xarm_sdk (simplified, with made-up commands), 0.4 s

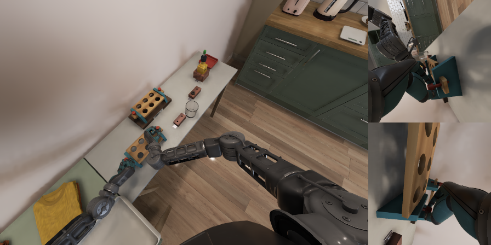R 544 19 962, 65 -64 -41, 70 71 1, 6, tips 15 32 124, 15 62 125, 6 45 63, -10 43 56. L 430 228 963, 91 0 -41, 0 100 -1, 6, tips 16 -32 124, 15 -61 125, 7 -45 63, -10 -43 56. Base. Camera 217 -23 1655, 40 -16 -90, -38 -92 0
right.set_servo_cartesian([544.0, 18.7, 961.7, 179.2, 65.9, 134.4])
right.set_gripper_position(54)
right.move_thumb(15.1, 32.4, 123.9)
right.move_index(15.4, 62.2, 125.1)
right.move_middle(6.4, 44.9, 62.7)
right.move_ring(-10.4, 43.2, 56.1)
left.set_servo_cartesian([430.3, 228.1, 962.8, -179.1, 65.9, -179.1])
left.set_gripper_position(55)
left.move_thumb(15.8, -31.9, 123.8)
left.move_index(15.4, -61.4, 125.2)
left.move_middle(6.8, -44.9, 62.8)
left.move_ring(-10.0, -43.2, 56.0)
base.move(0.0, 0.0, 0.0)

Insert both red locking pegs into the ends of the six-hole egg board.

right.set_servo_cartesian([544.5, 17.5, 957.6, 179.5, 65.9, 134.7])
right.set_gripper_position(0)
right.move_thumb(18.1, 55.4, 115.4)
right.move_index(19.3, 38.7, 115.6)
right.move_ring(-10.3, 42.9, 56.1)
left.set_servo_cartesian([428.1, 228.8, 958.8, -179.1, 65.7, -179.1])
left.set_gripper_position(0)
left.move_thumb(19.2, -55.8, 114.8)
left.move_index(20.1, -37.1, 115.0)
left.move_middle(6.7, -45.0, 62.8)
left.move_ring(-10.0, -43.3, 56.0)
